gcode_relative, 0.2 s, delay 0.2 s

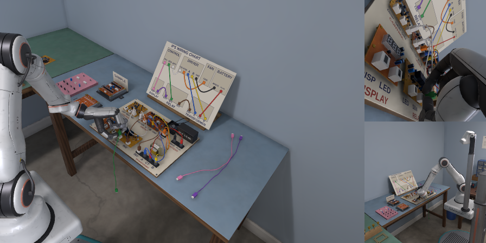R 548 139 852, 10 -62 -77, 93 -22 29, 0, tips 18 54 153, 27 80 156, 9 64 89, -14 61 80, -31 59 72. Base. Camera 25 -543 1719, 62 42 -66, 63 -77 11

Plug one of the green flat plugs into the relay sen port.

G91 G1 X-0.4 Y0.2 Z0.1 A0.2 B0.0 C0.6 S0.0
